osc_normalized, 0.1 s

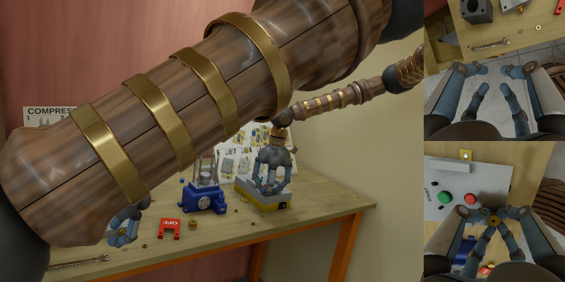R 573 -331 88, 0 0 -100, -62 78 -1, 26, tips 0 -25 179, 22 -2 178, 0 21 178, -19 12 177. L 530 347 165, 40 9 -91, 27 -96 2, 43, tips 0 31 178, 31 0 179, 0 -31 179, -31 0 179. Camera -85 634 601, 69 -66 -29, -66 -74 11

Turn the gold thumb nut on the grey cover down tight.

[0.001, 0.000, 0.000, 0.000, 0.000, 0.000, 0.71, 0.000, -0.003, 0.008, 0.013, -0.004, -0.001, -0.001, 0.008, 0.004, -0.003, 0.000, 0.007, 0.000, 0.000, 0.000, 0.000, 0.000, 0.000, 0.56, 0.000, 0.000, 0.000, 0.000, 0.000, 0.000, 0.000, 0.000, 0.000, 0.000, 0.000, 0.000]
